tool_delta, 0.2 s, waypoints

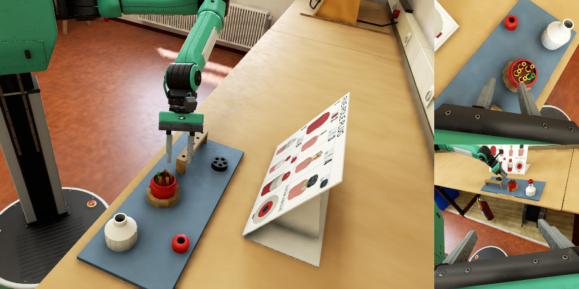R -638 286 533, 83 54 17, 18 4 -98, 110. L -28 541 640, 5 85 -52, -100 0 -10, 40. Camera 652, 8 60 80, 99 -13 0

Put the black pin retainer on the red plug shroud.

R500500500500500500500 L473468493509499485512
